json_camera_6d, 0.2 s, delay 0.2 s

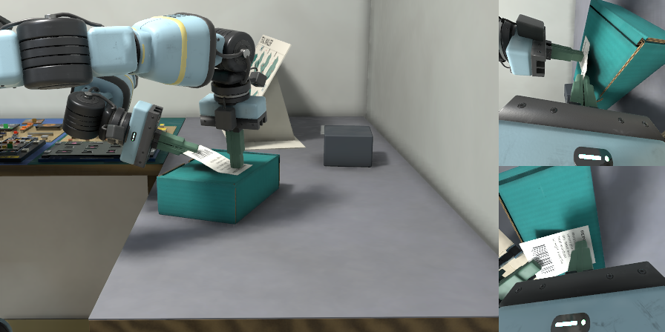R -23 -10 1197, 6 91 41, 93 9 -36, 0. L -109 -30 1217, 95 31 7, -31 88 36, 0. Base. Camera 383, 0 -97 -26
{"right": {"position": [-0.023, -0.010, 1.197], "rotation": [0.363, -0.400, 0.842, 0.930, 0.094, -0.356], "gripper": 0.000}, "left": {"position": [-0.109, -0.030, 1.217], "rotation": [-0.047, 0.360, -0.932, -0.310, 0.882, 0.356], "gripper": 0.000}, "base": [0.000, 0.000, 0.000]}

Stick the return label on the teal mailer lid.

{"right": {"position": [-0.023, -0.004, 1.198], "rotation": [0.362, -0.401, 0.841, 0.930, 0.092, -0.356], "gripper": 0.000}, "left": {"position": [-0.109, -0.030, 1.217], "rotation": [-0.047, 0.360, -0.932, -0.310, 0.882, 0.356], "gripper": 0.000}, "base": [0.000, 0.000, 0.000]}
